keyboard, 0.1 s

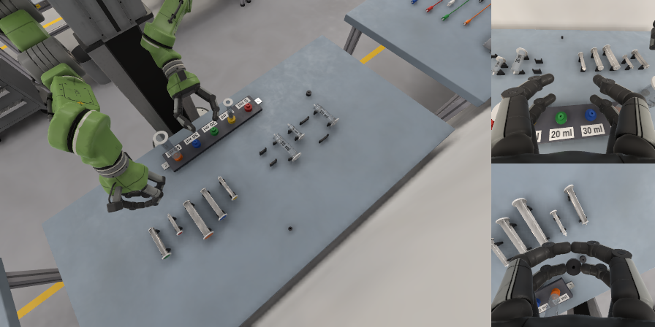R -298 545 124, 0 97 -26, -98 -5 -20, 0, tips 18 -9 130, 18 4 130, -18 19 130, -18 -18 130. L -166 550 358, 43 51 -75, -85 -4 -52, 59, tips 19 37 146, 18 -37 147, -18 -37 147, -18 37 146. Base. Camera 675, -7 93 37, 100 7 0

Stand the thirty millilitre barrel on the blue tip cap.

R> d4 r10 w21 i1 q4 L> d18 r9 s4 i3 j2 x1
